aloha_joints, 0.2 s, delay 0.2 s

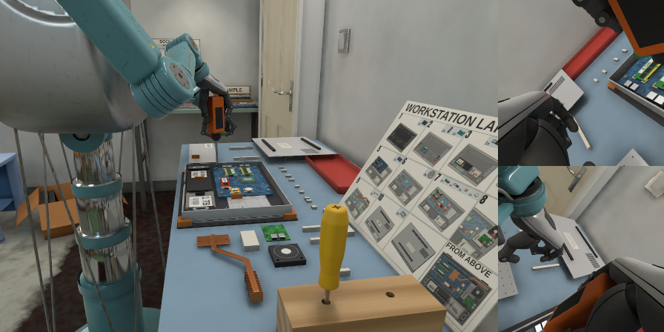R joints 36 3 -75 107 5 -87 51, 329 109 180, 2 2 -100, 86 50 2, 36, tips 15 20 124, 21 71 125, 4 71 125. L joints -9 41 -25 122 8 -60 39, 346 246 89, 0 -1 -100, -100 8 0, 28, tips 16 -17 107, 16 -77 107, 6 -44 74. Torso joints 465. Base. Camera 267 -908 348, 15 94 -30, 99 -16 0
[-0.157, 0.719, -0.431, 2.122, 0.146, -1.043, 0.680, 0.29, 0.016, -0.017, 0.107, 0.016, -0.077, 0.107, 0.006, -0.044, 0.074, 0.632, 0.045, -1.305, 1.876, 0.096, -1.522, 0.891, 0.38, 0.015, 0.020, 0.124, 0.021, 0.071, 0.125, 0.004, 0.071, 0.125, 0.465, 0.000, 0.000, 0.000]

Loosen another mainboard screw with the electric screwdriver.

[-0.155, 0.719, -0.431, 2.118, 0.149, -1.043, 0.679, 0.29, 0.016, -0.017, 0.107, 0.016, -0.076, 0.108, 0.006, -0.044, 0.074, 0.613, 0.058, -1.313, 1.852, 0.079, -1.475, 0.897, 0.22, 0.018, 0.049, 0.116, 0.020, 0.051, 0.119, 0.004, 0.061, 0.122, 0.465, 0.000, 0.000, 0.000]
